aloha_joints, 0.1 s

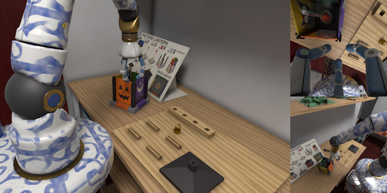R joints -27 18 8 110 -5 48 127, 420 237 182, 6 2 -100, 1 -100 -2, 39, tips 0 -28 146, 24 14 146, -24 13 146. Torso joints 515. Base. Camera 36 -435 496, 50 73 -46, 84 -54 5
[-0.466, 0.317, 0.147, 1.923, -0.082, 0.846, 2.220, 0.28, 0.000, -0.028, 0.146, 0.024, 0.014, 0.146, -0.024, 0.013, 0.146, 0.515, 0.000, 0.000, 0.000]

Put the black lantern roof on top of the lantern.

[-0.393, 0.207, 0.132, 2.121, -0.119, 0.661, 2.049, 0.28, 0.000, -0.028, 0.146, 0.024, 0.014, 0.146, -0.024, 0.014, 0.146, 0.515, 0.000, 0.000, 0.000]
